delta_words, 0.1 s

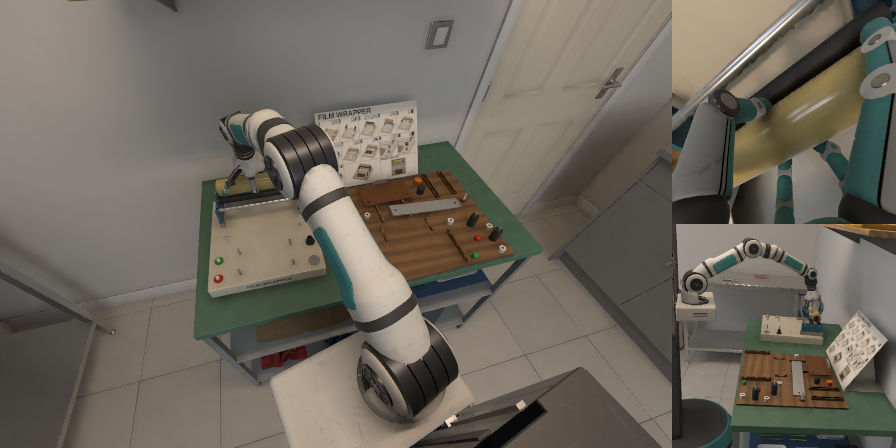R -281 664 739, -5 97 23, -22 -24 95, 55, tips 0 -35 146, 102 -36 136, 20 30 146, -20 30 146, -101 -36 138. Base. Camera 818, 0 77 64, 100 0 0

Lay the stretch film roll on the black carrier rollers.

R down 4 close 15t500526488i495504504m493476490r506474489l505505504 B500500500
